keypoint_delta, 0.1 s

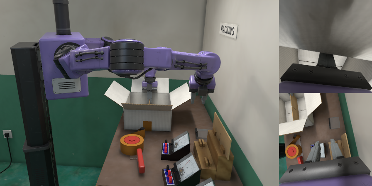R 250 342 916, 4 87 50, 100 0 -9, 34. L 67 517 1371, -1 100 -4, 100 0 -8, 3. Base. Camera 601, 0 32 95, 100 -1 0

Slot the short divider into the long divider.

R532488445501501498501500498 L500500500505500500496500501 B500500500
